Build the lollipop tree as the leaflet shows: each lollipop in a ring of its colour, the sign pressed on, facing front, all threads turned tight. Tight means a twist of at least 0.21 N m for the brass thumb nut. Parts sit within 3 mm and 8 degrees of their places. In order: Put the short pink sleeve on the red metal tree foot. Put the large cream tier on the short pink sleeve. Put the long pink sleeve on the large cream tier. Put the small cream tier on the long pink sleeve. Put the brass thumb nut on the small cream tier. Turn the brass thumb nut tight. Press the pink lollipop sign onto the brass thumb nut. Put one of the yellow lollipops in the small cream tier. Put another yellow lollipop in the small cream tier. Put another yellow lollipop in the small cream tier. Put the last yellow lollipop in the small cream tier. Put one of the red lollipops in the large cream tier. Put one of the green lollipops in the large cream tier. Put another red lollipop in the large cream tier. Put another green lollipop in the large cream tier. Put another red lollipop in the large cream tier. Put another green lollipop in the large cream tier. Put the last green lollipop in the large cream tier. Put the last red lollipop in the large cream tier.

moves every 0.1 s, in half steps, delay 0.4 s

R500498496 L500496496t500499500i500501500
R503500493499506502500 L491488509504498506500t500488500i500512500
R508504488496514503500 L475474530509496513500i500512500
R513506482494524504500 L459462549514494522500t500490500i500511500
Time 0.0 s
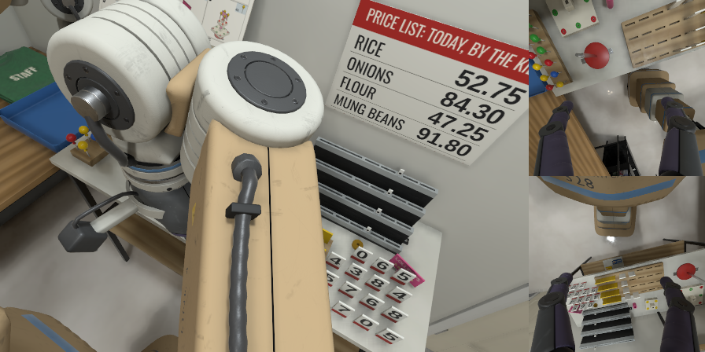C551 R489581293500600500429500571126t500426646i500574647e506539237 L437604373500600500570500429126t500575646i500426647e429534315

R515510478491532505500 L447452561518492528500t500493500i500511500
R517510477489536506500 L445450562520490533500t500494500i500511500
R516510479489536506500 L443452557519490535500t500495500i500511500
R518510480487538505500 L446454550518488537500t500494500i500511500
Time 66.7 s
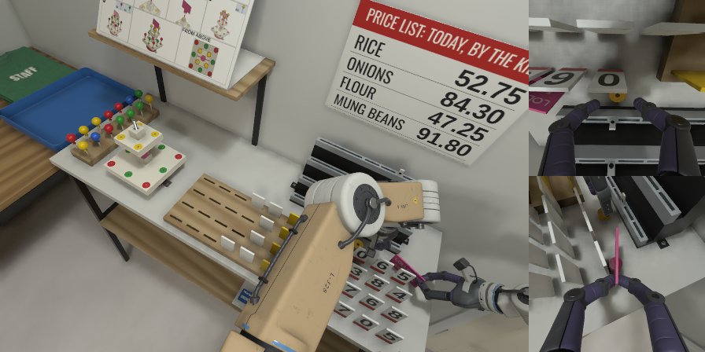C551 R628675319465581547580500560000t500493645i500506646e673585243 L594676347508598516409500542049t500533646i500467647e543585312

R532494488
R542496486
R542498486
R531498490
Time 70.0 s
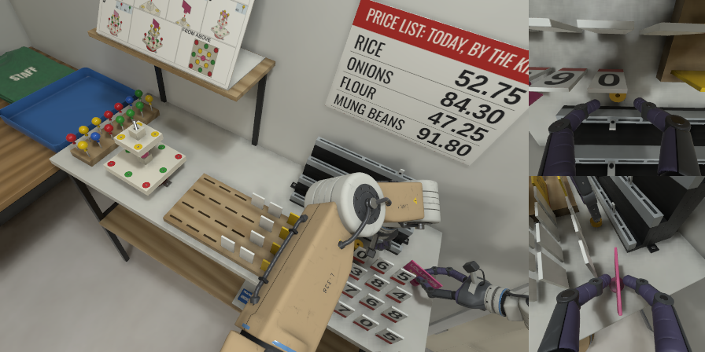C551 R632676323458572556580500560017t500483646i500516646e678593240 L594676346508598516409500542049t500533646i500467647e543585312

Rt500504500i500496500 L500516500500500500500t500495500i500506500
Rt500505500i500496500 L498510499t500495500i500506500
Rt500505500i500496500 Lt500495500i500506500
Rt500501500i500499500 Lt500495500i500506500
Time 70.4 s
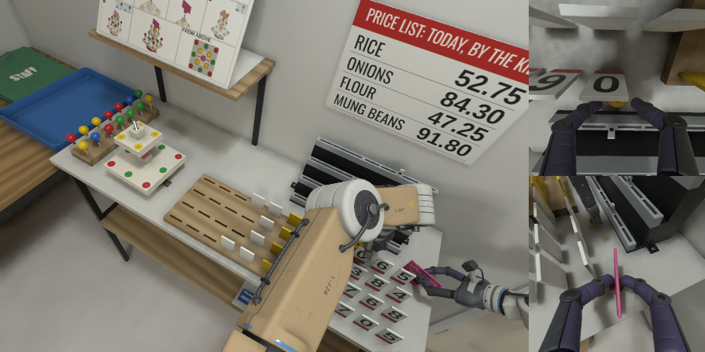C551 R632676323458572556580500560009t500488646i500513646e678593240 L594681347507598516409500542040t500528646i500472647e545589312

Rt500504497i500492496 Lt500499499i500502499
Rt500509495i500485493 Lt500495498i500509497
Rt500512494i500481491 Lt500490496i500517493
Ri500483491 Lt500486495i500520492
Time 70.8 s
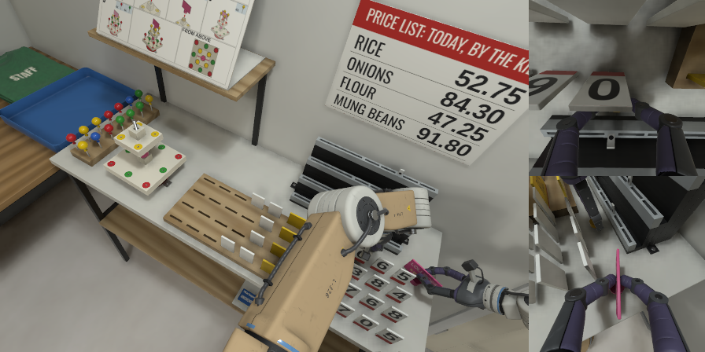C551 R632676323458572556580500560001t500492646i500510647e678593240 L595684348507599515409500542027t500523646i500478647e546591311

R499494497t500512494 L497494496
R500476496i500483492 L497476496
R498454490498500499500 L496454494
R493430477 L498426486
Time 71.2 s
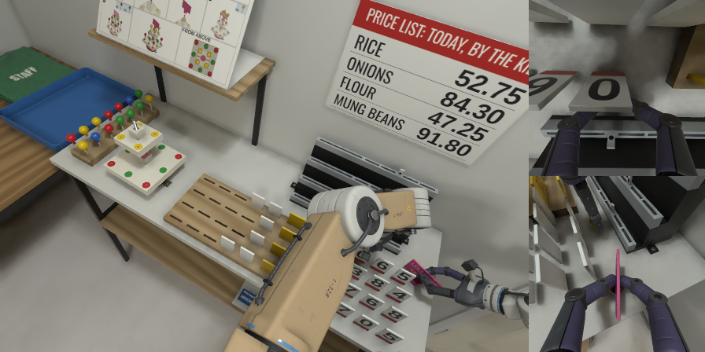C551 R632676323458572556580500560000t500493645i500508646e678593240 L595684348507599515409500542025t500522646i500480646e546591311

R489414462497498501500 L497406479
R486406449498496499500e513424467 L494396466
R484404444498494499500 L488396455
R483404441500494500500 L484402444
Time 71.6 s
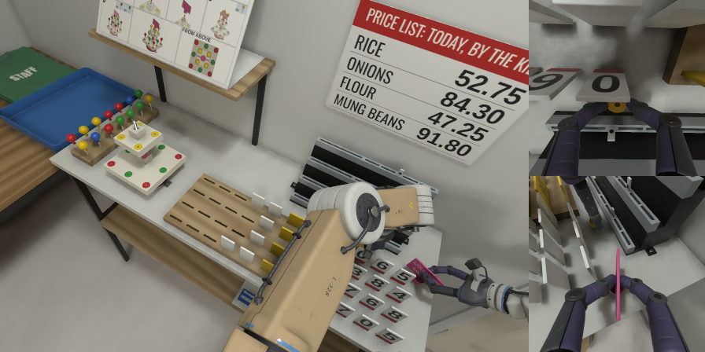C551 R632672323458572556580500560000t500493645i500508646e678590239 L595680348508598516409500542024t500521646i500481646e545589312

R482406443500492500500 L483406441499498502500
R481406441500492500500 L481406441e477432478
R481408441500492500500 L481408441e478424468
R480408442499492502500 L480410440e479422459
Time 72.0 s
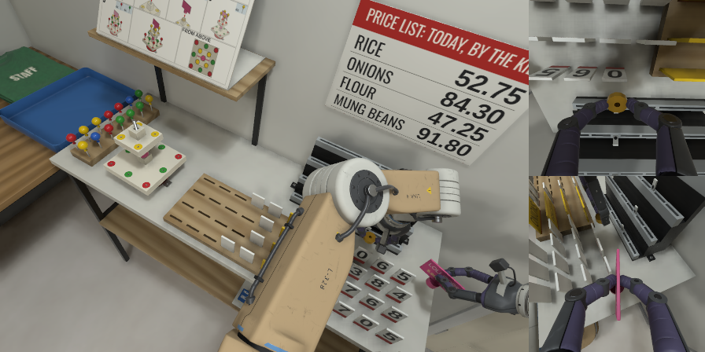C551 R629654314458573554579500561000t500493645i500508646e682575232 L594661342508598516409500542024t500521646i500481646e540575312

R482408443499492502500 L480410440497498501500e478430457
R483410446500492500500 L482412443e480432453
R483418450500494500500 L485420447e484444455
R485434460500494500500 L487434457
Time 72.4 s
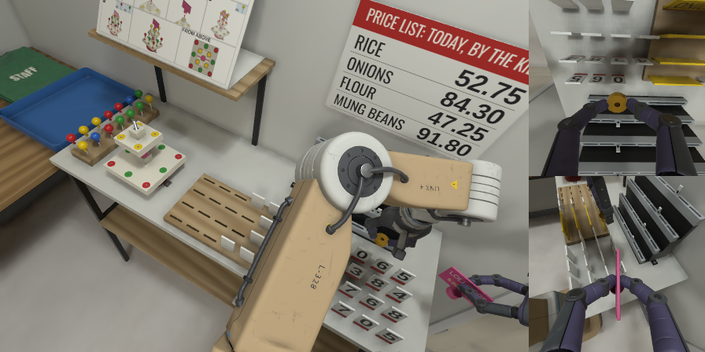C551 R626636302455572553576500565000t500493645i500508646e684562221 L591642331508598517409500542024t500521646i500481646e533560308

R489456471 L490456469
R492470483 L493470481
R493480490500498500500 L494482489e500488487
L496490494e501490489
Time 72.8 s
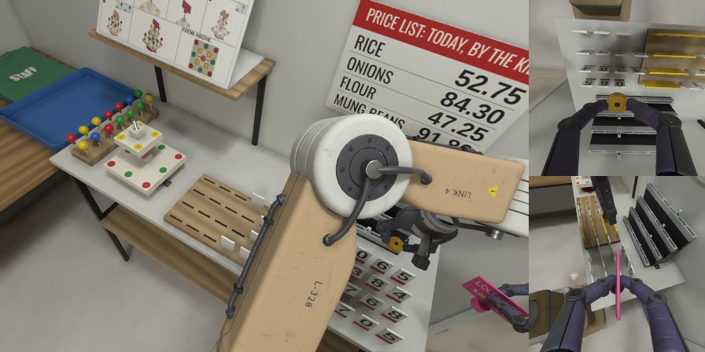C551 R622618291452572551573500569000t500493645i500508646e685553208 L587624319507598516409500541024t500521646i500481646e528546298

R497494496
hold
hold
hold
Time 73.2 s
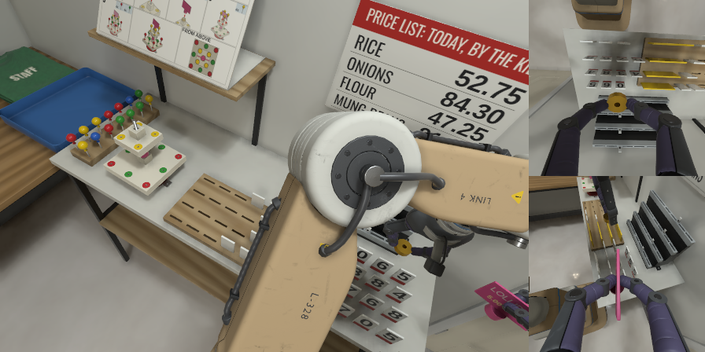C551 R621611287451572550572500570000t500493645i500508646e684551204 L586618315507599516409500541024t500521646i500481646e526542295

hold
B500501500
B500506500
B500512500
B500519499
